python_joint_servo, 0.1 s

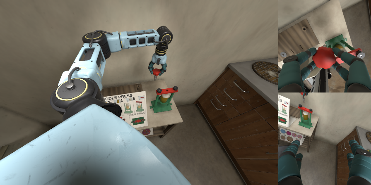R joints 0 59 29 110 -74 85 -153, 456 -335 453, 45 68 -58, 89 -33 31, 112, tips 19 -66 131, 19 66 131, -19 66 131, -19 -66 131. L joints 87 62 -86 93 -92 91 -26, 504 335 328, 1 1 -100, 54 -84 0, 35, tips 19 25 130, 19 -27 131, -19 -27 131, -19 25 130. Torso joints 861. Base. Head 49 54. Camera 102 55 751, 38 44 -81, 75 -66 0
right.servo_j([-0.005, 1.032, 0.502, 1.919, -1.289, 1.478, -2.675])
right.gripper.move(0.112)
right.move_thumb(0.019, -0.066, 0.131)
right.move_index(0.019, 0.066, 0.131)
right.move_middle(-0.019, 0.066, 0.131)
right.move_ring(-0.019, -0.066, 0.131)
left.servo_j([1.524, 1.082, -1.509, 1.618, -1.601, 1.587, -0.460])
left.gripper.move(0.035)
left.move_thumb(0.019, 0.025, 0.130)
left.move_index(0.019, -0.027, 0.131)
left.move_middle(-0.019, -0.027, 0.131)
left.move_ring(-0.019, 0.025, 0.130)
torso.move(0.861)
base.move(0.000, 0.000, 0.000)
head.move(0.849, 0.949)

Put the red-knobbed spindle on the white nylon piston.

left.servo_j([1.559, 0.945, -1.481, 1.637, -1.573, 1.650, -0.094])
left.gripper.move(0.021)
left.move_thumb(0.019, 0.003, 0.122)
left.move_index(0.019, 0.009, 0.115)
left.move_middle(-0.019, 0.010, 0.114)
left.move_ring(-0.019, -0.009, 0.115)
head.move(0.847, 0.949)
